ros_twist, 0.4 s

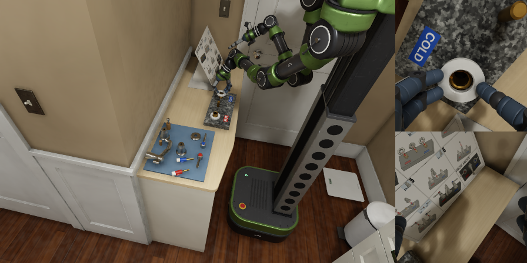R 391 -468 286, 46 -45 -77, -71 -71 0, 126, tips 0 -75 146, 12 74 147, -12 74 147. L 445 -234 81, -3 -1 -100, 87 49 -3, 37, tips 0 26 143, 12 -29 146, -12 -28 146. Base. Camera 333 1028 988, 13 -69 -71, -97 -24 5

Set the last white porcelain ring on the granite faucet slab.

right_twist: {linear: {x: 0.000, y: 0.000, z: 0.000}, angular: {x: 0.00, y: 0.00, z: 0.00}}
right_gripper: {position: 0.126}
right_thumb: {thumb_x: 0.000, thumb_y: 0.000, thumb_z: 0.000}
right_index: {index_x: 0.000, index_y: 0.000, index_z: 0.000}
right_middle: {middle_x: 0.000, middle_y: 0.000, middle_z: 0.000}
left_twist: {linear: {x: -0.001, y: 0.001, z: -0.049}, angular: {x: 0.01, y: 0.01, z: 0.00}}
left_gripper: {position: 0.022}
left_thumb: {thumb_x: 0.000, thumb_y: 0.000, thumb_z: 0.000}
left_index: {index_x: 0.000, index_y: 0.000, index_z: 0.000}
left_middle: {middle_x: 0.000, middle_y: 0.000, middle_z: 0.000}
cmd_vel: {linear: {x: 0.000, y: 0.000}, angular: {z: 0.000}}
